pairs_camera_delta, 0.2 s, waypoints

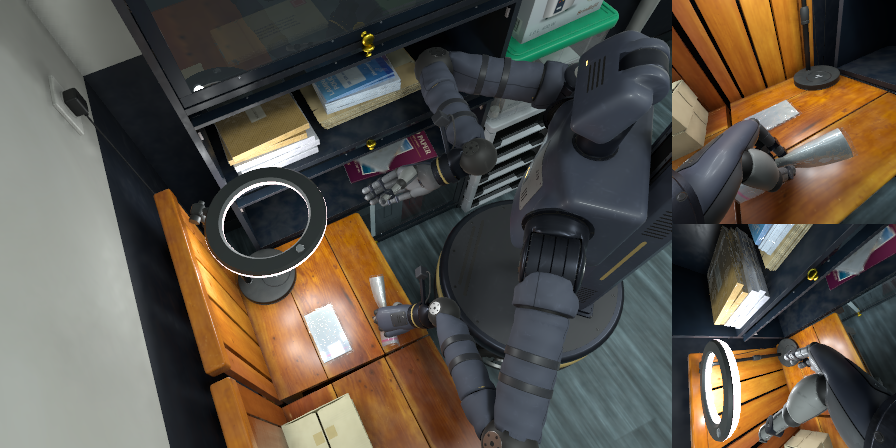R 86 -61 954, -84 54 -7, -21 -21 96, 96, tips 15 -12 123, 21 106 124, 4 106 125, -13 107 122, -28 104 102. L 129 236 1202, -8 10 99, 96 -24 10, 0, tips 15 -34 125, 16 -55 127, 6 -44 69, -10 -41 62, -21 -40 56. Camera 1552, -9 -48 -87

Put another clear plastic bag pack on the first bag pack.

R: position x=+0 y=+0 z=+0 thumb thumb_x=+0 thumb_y=+0 thumb_z=+0 index index_x=+0 index_y=+0 index_z=+0 ring ring_x=+0 ring_y=+0 ring_z=+0 | L: position x=-24 y=-36 z=-28 rotation rx=-10.2 ry=-4.0 rz=+2.2 grip=-1 thumb thumb_x=+0 thumb_y=-4 thumb_z=-1 index index_x=+1 index_y=+5 index_z=-2 middle middle_x=+0 middle_y=+0 middle_z=+2 ring ring_x=+0 ring_y=+1 ring_z=+2 little little_x=+0 little_y=+0 little_z=+2
